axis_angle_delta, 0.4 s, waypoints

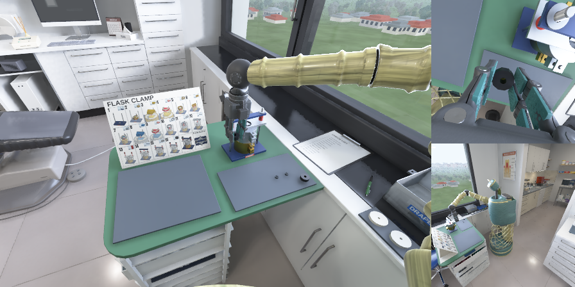R 721 -136 202, 0 1 -100, 29 -96 -1, 32. Base. Head -5 40. Camera 135 -8 656, 76 -7 -64, -9 -100 0

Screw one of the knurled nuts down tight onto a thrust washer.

position: 6.8 -0.9 6.1; rotation: -0.48 -0.87 -0.02 0.3; gripper: 2.6
base: 0.0 0.0 0.0
head: -0.1 0.0
